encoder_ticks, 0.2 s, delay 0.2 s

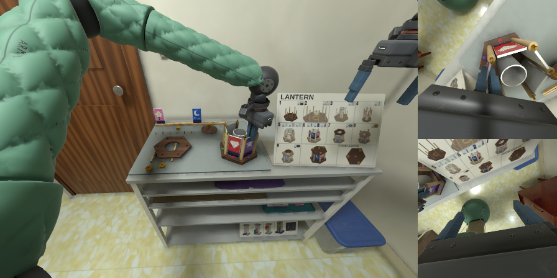R joints 129 67 -96 120 -62 107 -124, 561 -356 320, 0 0 -100, 0 -100 0, 110. L joints 125 19 -114 113 117 -69 33, 617 -78 128, 0 1 -100, 76 65 1, 6. Torso joints 451. Base. Camera 147 10 446, 80 14 -59, 16 -99 0
3511,2812,951,3414,1341,3269,642,110,3471,2263,749,3335,3381,1267,2421,6,451,0,0,2048

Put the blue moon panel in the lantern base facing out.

3510,2812,951,3415,1341,3268,642,110,3488,2268,764,3325,3406,1245,2409,8,451,0,0,2048
